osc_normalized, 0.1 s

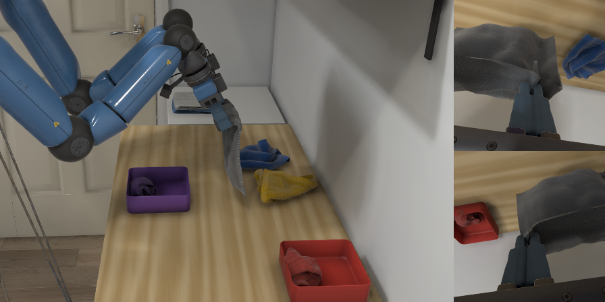R 591 30 1070, 47 0 -88, 0 100 0, 5. L 590 192 1071, 47 0 -88, 0 100 -1, 3. Base. Camera 444 -1212 1590, 11 90 -43, 99 -11 3

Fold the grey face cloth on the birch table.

[0.000, 0.000, 0.000, 0.000, 0.000, 0.000, 0.90, 0.000, 0.000, 0.000, 0.000, 0.000, 0.000, 0.99, -0.009, 0.131, 0.000]
